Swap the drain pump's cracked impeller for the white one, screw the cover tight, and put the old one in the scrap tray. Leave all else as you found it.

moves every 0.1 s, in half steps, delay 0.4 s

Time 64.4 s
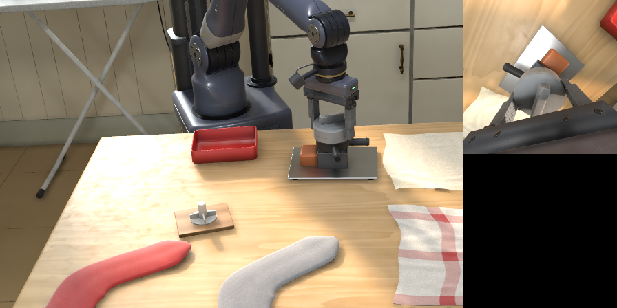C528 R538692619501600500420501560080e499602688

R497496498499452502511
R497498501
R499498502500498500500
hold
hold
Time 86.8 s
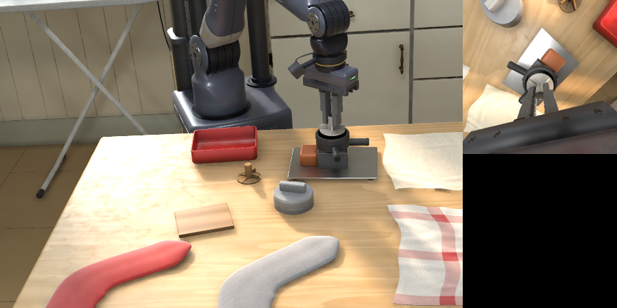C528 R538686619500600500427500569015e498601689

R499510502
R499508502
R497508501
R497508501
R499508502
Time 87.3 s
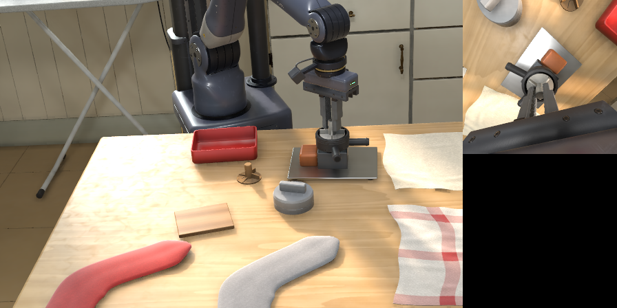C528 R538689619500600500427500569015e499602689

R499510502
R499510502
R497510501
R497508501
hold
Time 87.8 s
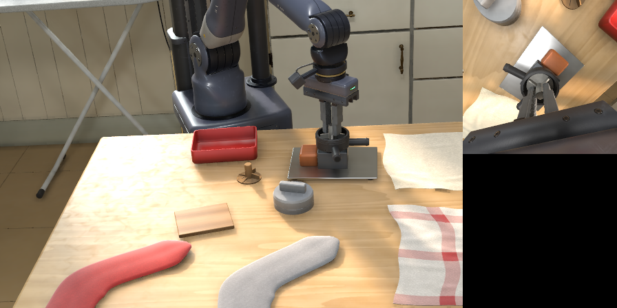C528 R538692619500600500427500569015e499602688

R499502502
hold
hold
R499498502500500500500
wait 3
R497500501500500500515
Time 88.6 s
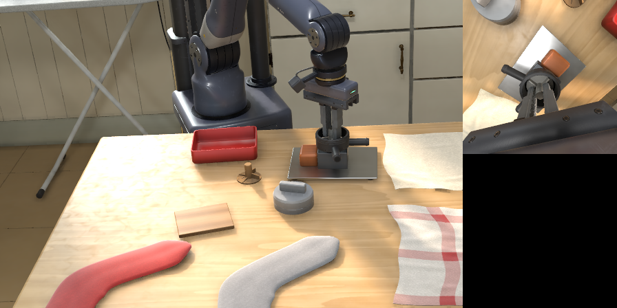C528 R538693619500600500427500569015e500603688

R497500501500500500509
hold
R499498502
R499490502
R499470502
R493452496500498500500
R484444480500492500500
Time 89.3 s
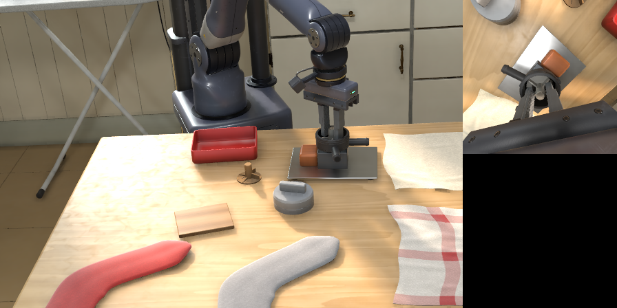C528 R538694619500600500427500569024e500603688

R472454463500486500540
R459480445500476500540
R452502434500466500540
R452510431500462500540
R454510435500462500540
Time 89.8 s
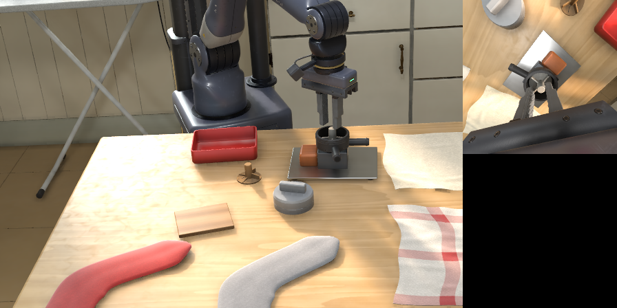C528 R537685617500600500426500567024e498602689

R455510437498464499540
R454516439498464499540
R453530436500466500540
R460540443500472500500
R471540460498482499500
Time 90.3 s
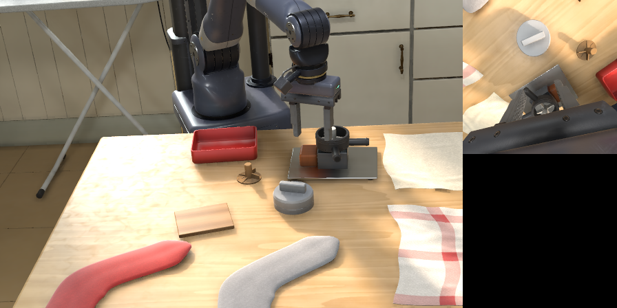C528 R525684600500600501409500541061e496609677

R482530479498492499500
R491514492
hold
hold
R499518502
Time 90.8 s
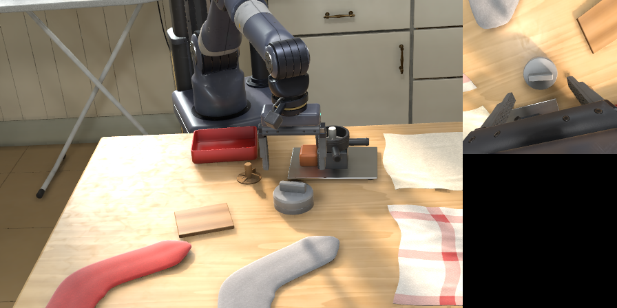C528 R514692584500600501401500515106e493620665

R498538499
R498554499
R497560501
R499550502
R499530502
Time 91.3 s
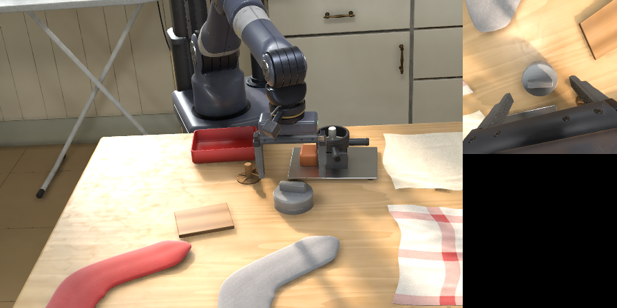C528 R513696583500600500401500514110e493621663

R499516502
hold
R499498502
R499496502499500502460
R499498502499500502460
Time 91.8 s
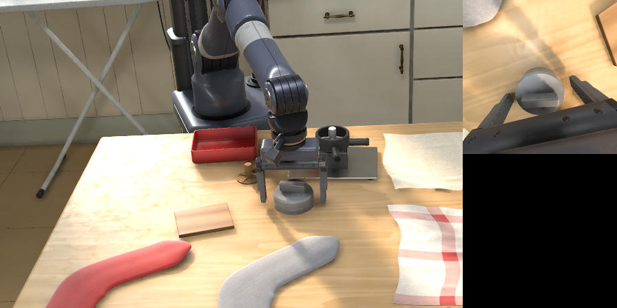C528 R513710582500600500401500514110e493625660

R499498502500500500460
R499498502500500500460
R499498502500500500460
R499500502500500500490
R499500502500500500490
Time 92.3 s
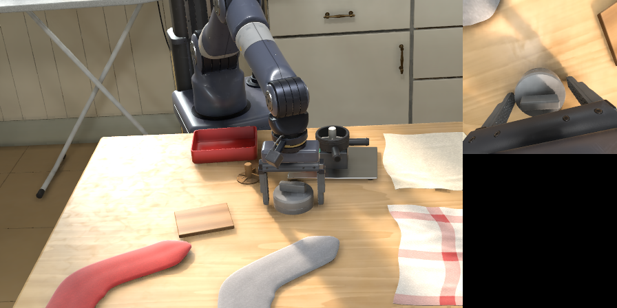C528 R513710582500600500401500514095e494625660

R499500502500500500490
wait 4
R499474502
R499448502
R501418506498496499500
R506402513498488499500
R520400532500482500500
R533416552502478501500
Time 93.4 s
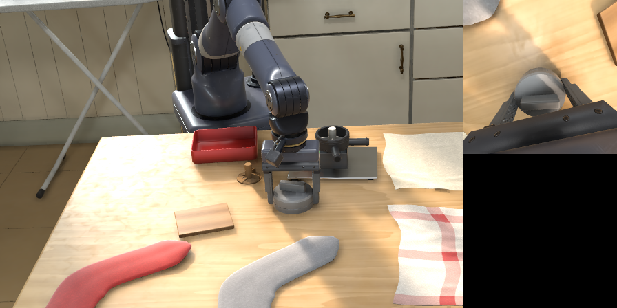C528 R513709582500600500401499514080e493624661

R546446573502476501500
R555470585501476498500
R559486590501476498500
R559496590500476500500
R556502583500480500500
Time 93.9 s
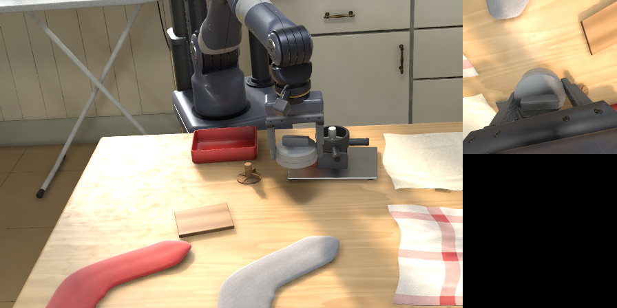C528 R518685589500600499400500501080e494614670

R548506574501486498500
R529520547501492498500
R514530523
R503522507
R499506502500500500500
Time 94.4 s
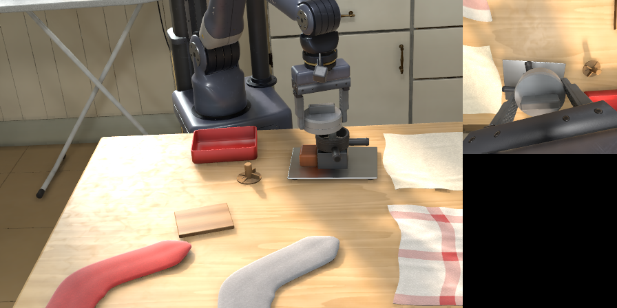C528 R534682613500600499402499479080e497603687

hold
hold
R498508499
R498518499
R500518500
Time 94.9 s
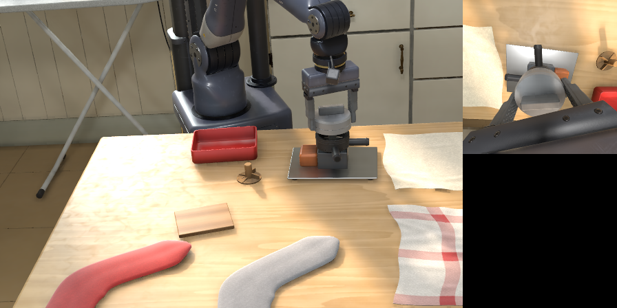C528 R538687619500600500403500475080e499601689

R500512500500502500500
R497506501500522500500
R497500501500546500500
R497500501500574500500
R497500501500598500500
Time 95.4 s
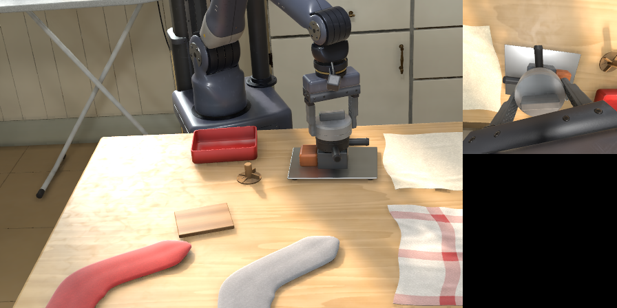C528 R538690619500600500403500476081e499602688

R497500501500608500500
R497502501499608502500
R497502501499608502500
R497502501499610502500
R497502501499610502500
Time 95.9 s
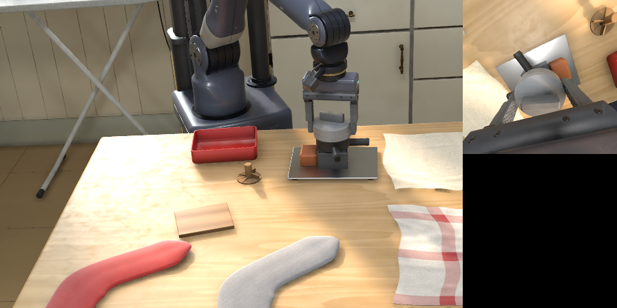C528 R538691619500600500408500539080e499602688

R497502501499608502500
R497502501499608502500
R497502501501610503500
R497502501501610503500
R497502501501608503500
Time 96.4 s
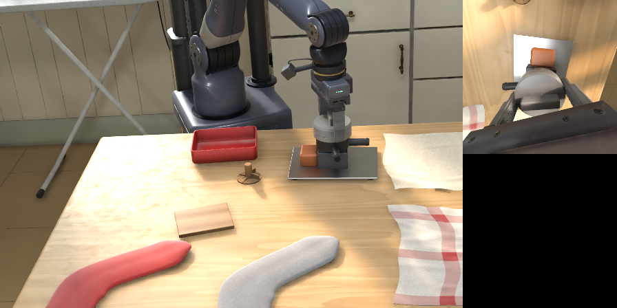C528 R538691619501600500486500599080e499602688

R497502501501608503500
R497502501501608503500
R499502502501608503500
R499502502502608501500
R499502502502610501500
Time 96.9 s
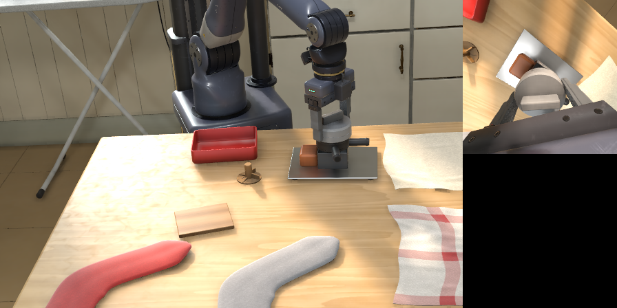C528 R538691619501600499579500561080e499602689

R499502502502610501500
R499502502502610501500
R499502502502608501500
R499502502502608501500
R499502502502608501500
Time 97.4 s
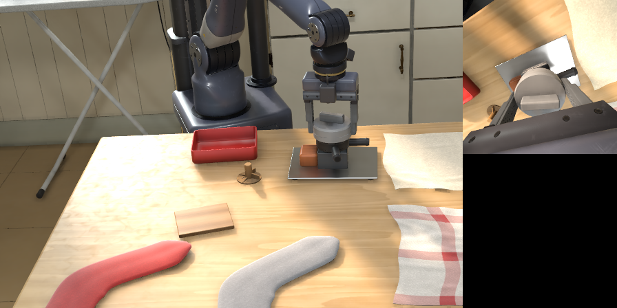C528 R538691620501600499593499463080e499602689

R497502501503610499500
R497502501503608499500
R497502501503608499500
R497502501501604498500
R499502502501578498500
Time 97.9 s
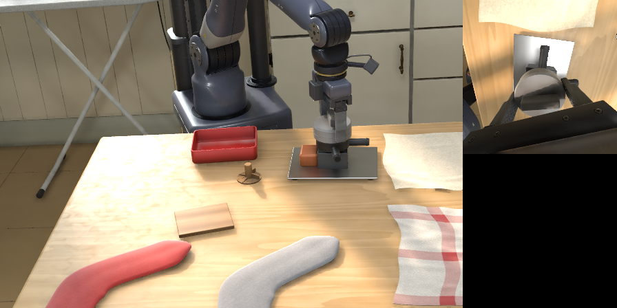C528 R538691619500600499515499401080e499602689

R499502502501548498500
R499502502501522498500
R499502502501506498500
hold
hold
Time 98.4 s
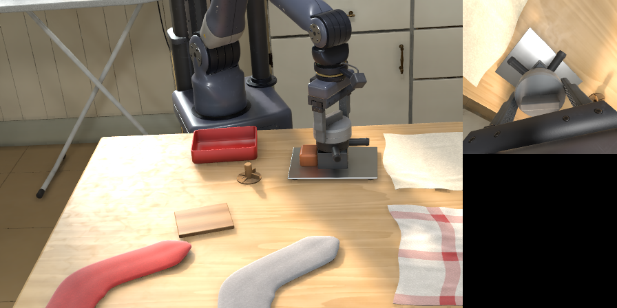C528 R538692619500600499433499426080e500602688

R499498502500500500500
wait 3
R499498502500500500514
R499498502500500500511
hold
hold
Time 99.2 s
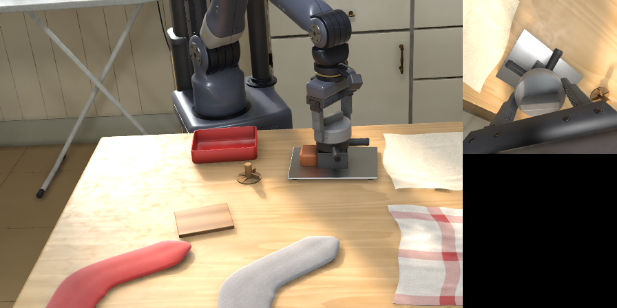C528 R538692619500600499428499430080e500602688

R497500501501482498500
R496500502501440498500
R496498502500408500500
R496498502500394500500
R497498501501392498500
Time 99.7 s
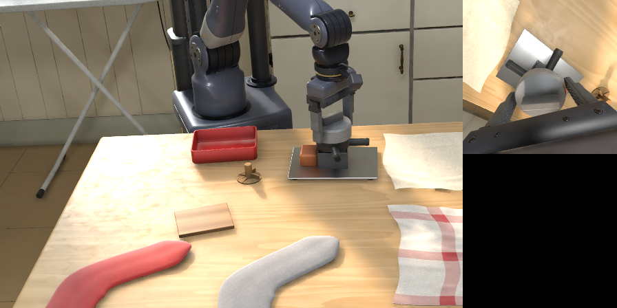C528 R538691619500600500430499429091e500602688

R497498501501392498500
R499500502500392500500
R499500502500392500500
R499498502500390500500
R497498501501390498500
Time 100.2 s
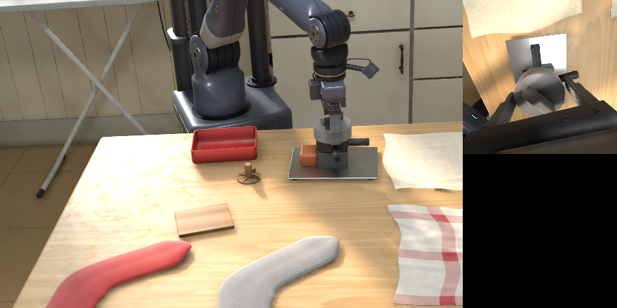C528 R538692619500600500512500401091e499602688

R497498501501388498500
R497498501500390500500
R499498502500392500500
R499500502501392498500
R499500502501392498500
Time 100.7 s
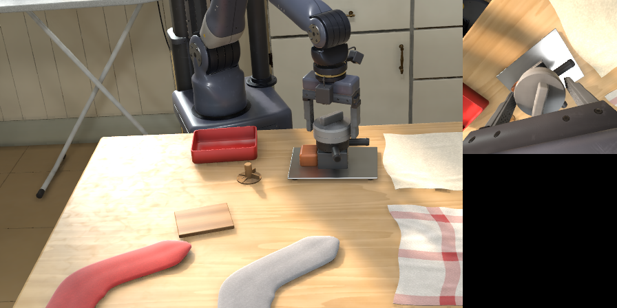C528 R538692619500600500592500460091e499602688

R497498501500392500500
R497498501500390500500
R499498502500392500500
R499498502500392500500
R499498502501390498500
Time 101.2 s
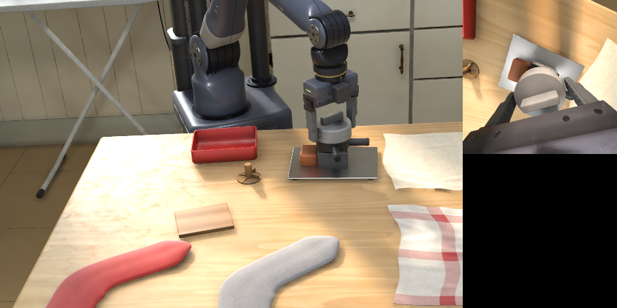C528 R538692619500600500580500559091e499602688

R497498501501390498500
R497500501500392500500
R499500502500392500500
R499498502501392498500
R497498501501410498460
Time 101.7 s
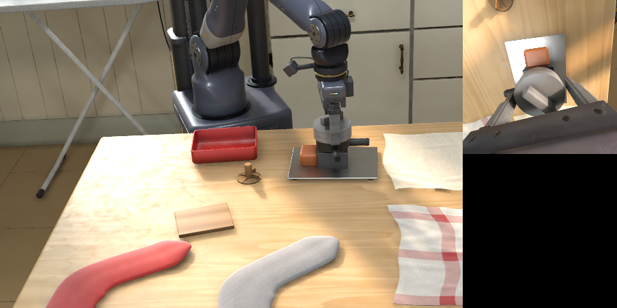C528 R538692619500600500490500599091e499603688

R497498501498454499460
R499498502498488499460
R499498502500498500490
R499498502500516500490
R499498502500558500490
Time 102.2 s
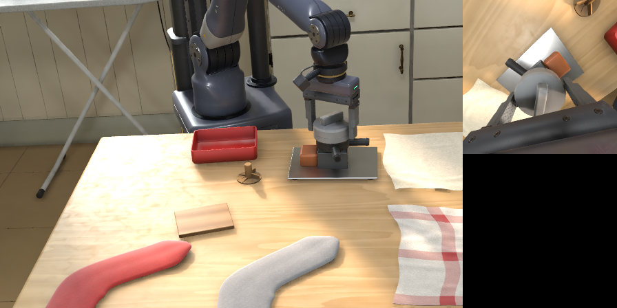C528 R538692619500600500415500552082e499603688

R499500502500594500500
R499500502500606500500
R499500502499606502500
R499500502499608502500
R499500502499610502500
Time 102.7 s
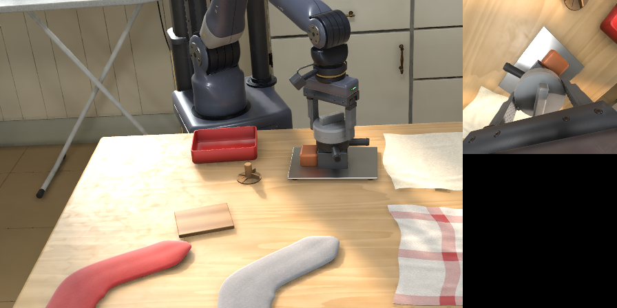C528 R538692619500600500433500574081e499603688

R500500500499608502500
R500500500499610502500
R500500500499610502500
R498500499499610502500
R498500499501608503500
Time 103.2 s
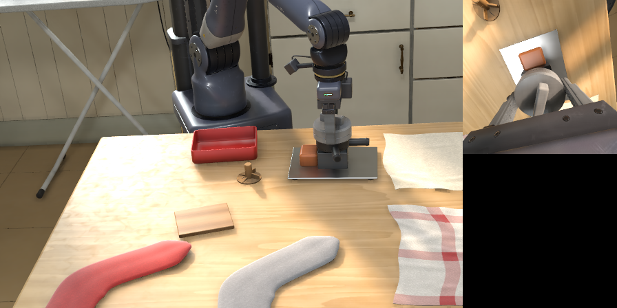C528 R538692619501600500529500596081e499602688

R498500499501608503500
R498500499501608503500
R498500499501610503500
R498500499501608503500
R498500499501608503500
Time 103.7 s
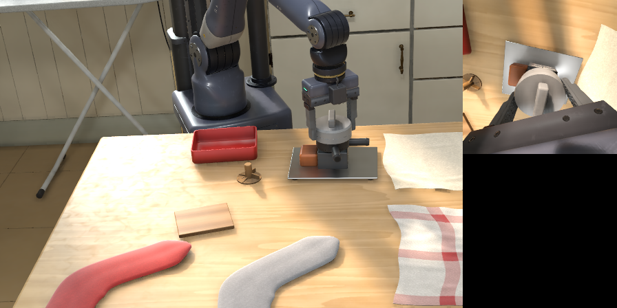C528 R538692619501600500597499523081e499602688

R496500500501610503500
R496500500501608503500
R496500500503610502500
R496500500503608502500
R497500501503610502500
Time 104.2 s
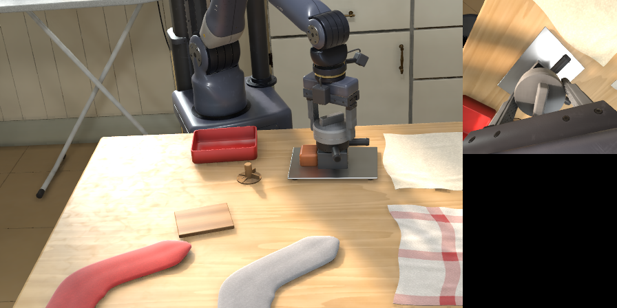C528 R538692619501600499569499428081e499602688

R496500502502610501500
R496500502502606501500
R496500502503588499500
R496500502503548499500
hold
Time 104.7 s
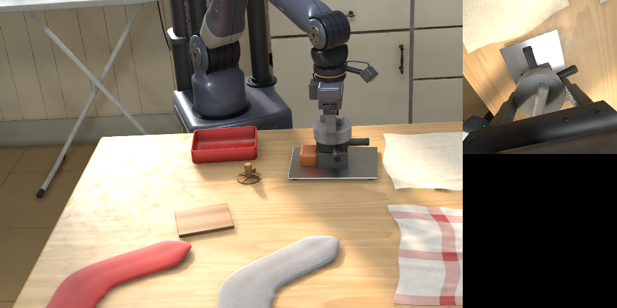C528 R538692619500600499472499404081e499602688

hold
R496500502503500499514
R496500502503500499510
hold
hold
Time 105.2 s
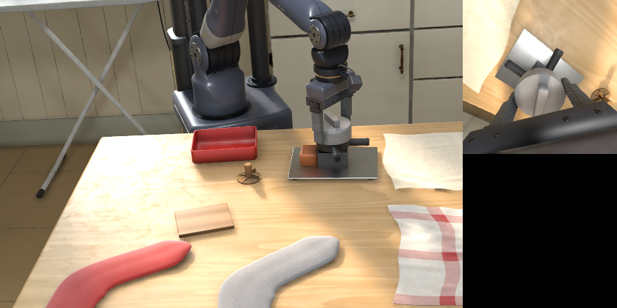C528 R538692619500600499429499430081e499602688

R499498502500498500500
R499498502500470500500
R499498502500434500500
R499498502500410500500
R497498501501396498500
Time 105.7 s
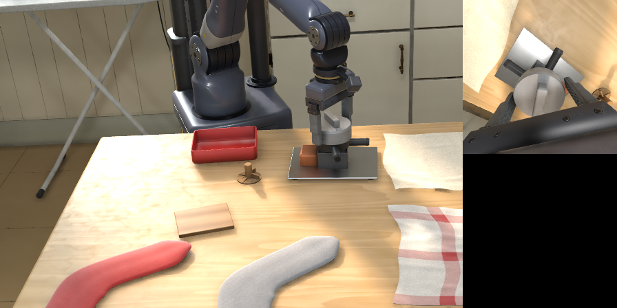C528 R538693619500600500429500430091e499603688

R497498501501392498500
R497498501500392500500
R499498502500390500500
R499498502501392498500
R499500502501392498500
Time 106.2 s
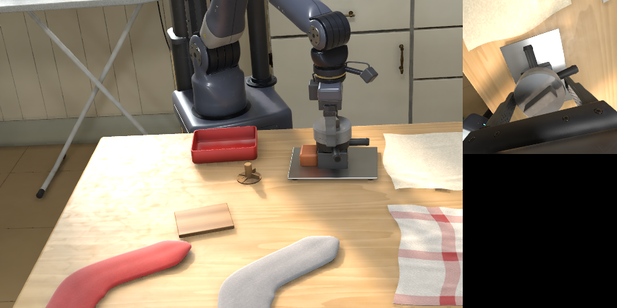C528 R538692619500600500494500400091e499603688

R497500501500390500500
R499498502500390500500
R499498502501392498500
R497498501501394498500
R497498501500390500500
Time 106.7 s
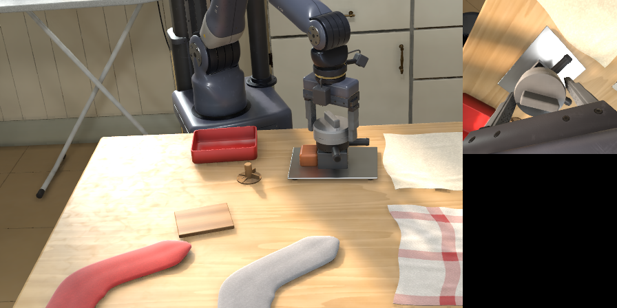C528 R538693619500600500584500445091e499603688

R499498502500392500500
R499500502501392498500
R497500501501392498500
R498498499500392500500
R499498502498392499500
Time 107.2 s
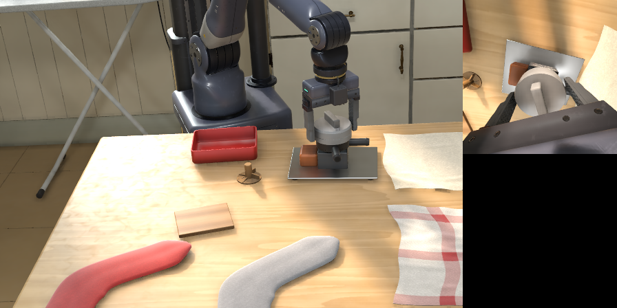C528 R538692619500600500589500545091e499603688

R499498502500392500500
R497498501500392500500
R499500502501392498500
R499498502501392498500
R497498501500392500500
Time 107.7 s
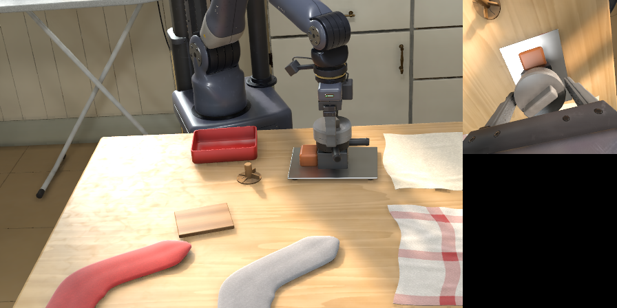C528 R538693619500600500507500600091e499603688

R497498501500398500500
R499498502500410500500
R499498502499442497500
hold
R497500501500496500500
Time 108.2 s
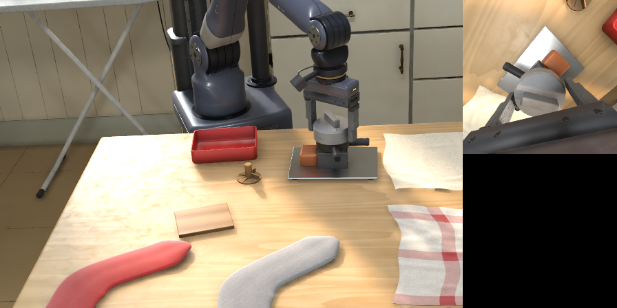C528 R538693619500600500418500557091e500603688

hold
R499498502500500500460
R499498502500502500460
R499498502500502500460
R497498501500500500490
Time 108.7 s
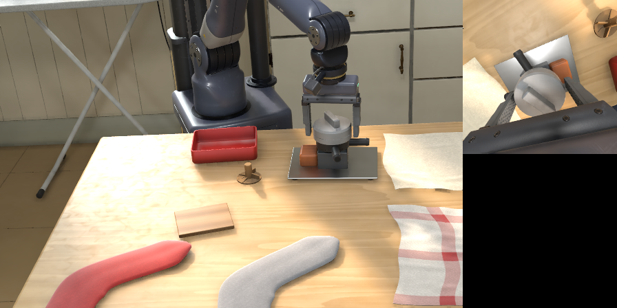C528 R538693619500600500403500525091e499603688

R497498501500500500490
R497498501500508500490
R497498501500522500500
R497498501500554500500
R497500501500588500500
R497500501499606502500
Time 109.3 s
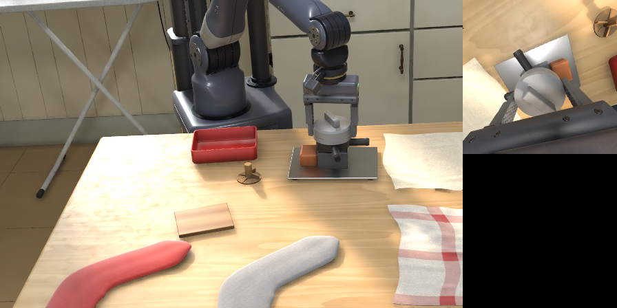C528 R538693619500600500403500526080e500603688

R497500501499608502500
R497500501499610502500
R497500501499608502500
R497500501499606502500
R497500501501610503500
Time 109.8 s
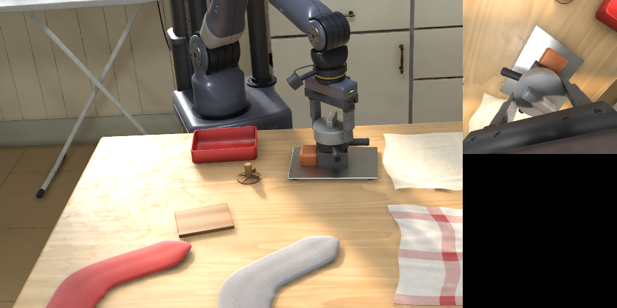C528 R538693619500600500444500583080e499603688

R497500501501610503500
R497500501501608503500
R497500501501608503500
R497500501501610503500
R497500501501610503500
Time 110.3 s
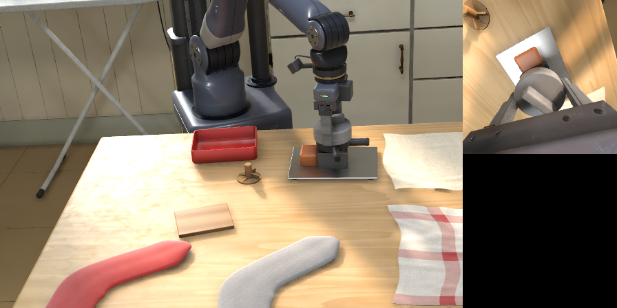C528 R538693619501600500543500590080e499603688

R497500501502610501500
R497500501502608501500
R497500501502610501500
R497500501502610501500
R497500501502608501500
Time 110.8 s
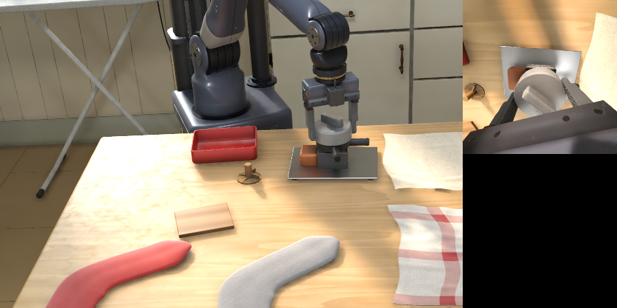C528 R538693619501600499600499509080e499602688

R497500501502608501500
R497500501502610501500
R497500501502600501500
R497500501503586499500
R497500501503568499500
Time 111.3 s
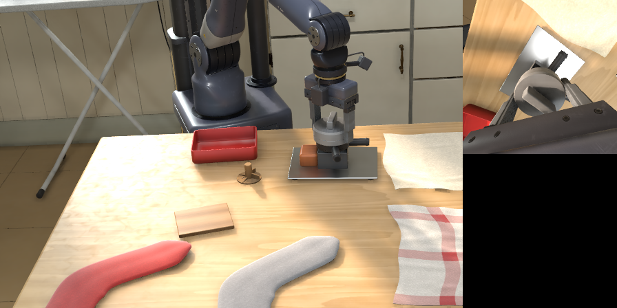C528 R538693619500600499558499419080e499602688

R497500501503554499500
R497500501503542499500
R497500501503532499500
R497500501503524499500
R497500501503520499500
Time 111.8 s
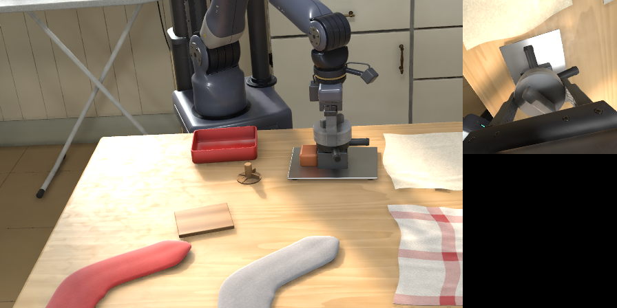C528 R538693619500600499481499402080e500603688

R497500501501516498500
R497500501503510499500
R497500501503506499500
R497500501501506498500
R497500501501506498500
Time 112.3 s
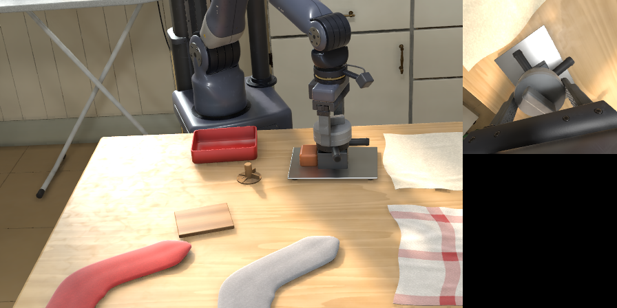C528 R538693619500600499457499410080e500603688

R497500501503506499500
R497500501503506499500
R497500501501506498500
R497500501501506498500
R497500501503506499500
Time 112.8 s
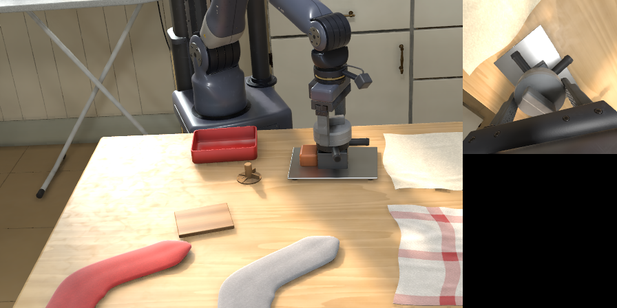C528 R538693619500600499452499412080e500603688

R497500501503508499500
R497500501501508498500
R497500501501510498500
R497498501500500500500
hold
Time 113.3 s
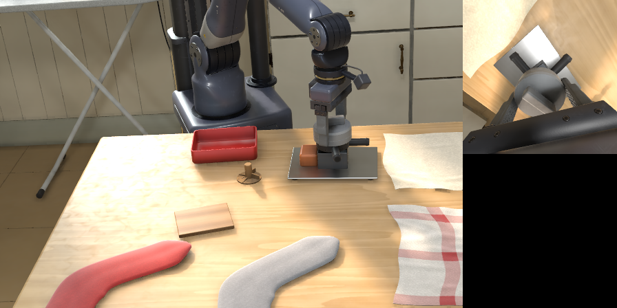C528 R538693619500600499448499414080e500603688

hold
hold
hold
R497498501500498500520
hold
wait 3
